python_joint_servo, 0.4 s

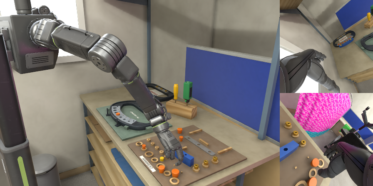R joints 61 80 -117 80 44 -49 131, 308 -639 88, 0 1 -100, -5 -100 -1, 43, tips 12 12 105, 20 67 105, 5 67 105, -9 34 56, -18 32 50. L joints -67 79 94 128 86 -81 27, 383 400 489, 1 0 -100, -100 0 -1, 81, tips 13 10 103, 18 -89 104, 3 -90 105, -11 -90 102, -24 -88 86. Torso joints 892. Base. Camera -247 -1087 609, 62 71 -33, 74 -67 -2
right.servo_j([1.066, 1.404, -2.034, 1.403, 0.766, -0.859, 2.284])
right.gripper.move(0.043)
right.move_thumb(0.012, 0.012, 0.105)
right.move_index(0.020, 0.067, 0.105)
right.move_middle(0.005, 0.067, 0.105)
right.move_ring(-0.009, 0.034, 0.056)
right.move_little(-0.018, 0.032, 0.050)
left.servo_j([-1.165, 1.371, 1.642, 2.231, 1.506, -1.406, 0.469])
left.gripper.move(0.081)
left.move_thumb(0.013, 0.010, 0.103)
left.move_index(0.018, -0.089, 0.104)
left.move_middle(0.003, -0.090, 0.105)
left.move_ring(-0.011, -0.090, 0.102)
left.move_little(-0.024, -0.088, 0.086)
torso.move(0.892)
base.move(0.000, 0.000, 0.000)

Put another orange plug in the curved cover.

right.servo_j([1.034, 1.354, -2.042, 1.317, 0.822, -0.843, 2.321])
right.move_thumb(0.013, 0.012, 0.105)
right.move_index(0.020, 0.066, 0.105)
right.move_little(-0.017, 0.032, 0.050)
left.servo_j([-1.164, 1.369, 1.643, 2.232, 1.506, -1.407, 0.469])
